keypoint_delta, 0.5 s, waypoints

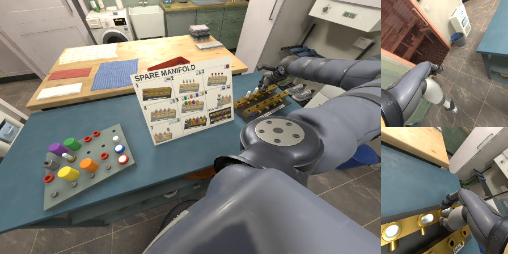R 413 453 623, 0 100 1, 22 -1 97, 21, tips 11 27 124, 24 61 125, 7 66 126, -10 42 57, -22 41 51. L -568 282 -298, 0 100 0, 96 0 -27, 96, tips 15 12 123, 21 -106 124, 4 -106 125, -12 -107 122, -28 -104 102. Base. Head -45 52. Camera 521, 0 79 61, 100 0 0

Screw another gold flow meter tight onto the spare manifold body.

R503500499497500483506500517t503492500i500513499m499508499r500499504l500499504 L501499499500501501500501501 B500500500
